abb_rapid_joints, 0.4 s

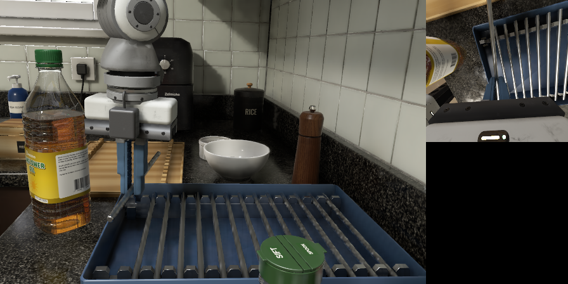R joints -29 27 111 3 44 -54, 485 242 1011, -3 2 -100, 99 -16 -3, 7. Torso joints 569. Base. Camera 548 -226 1199, 10 96 -26, 100 -9 3
MoveAbsJ [-28.9,26.7,110.6,2.8,43.6,-53.8], vmax, fine, tool0;
g_MoveTo 7.1;
Set_torso [569.3];
Set_base [0.0,0.0,0.0];

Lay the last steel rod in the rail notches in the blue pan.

MoveAbsJ [-24.9,23.2,116.8,0.1,39.7,-63.3], vmax, fine, tool0;
g_MoveTo 0.1;
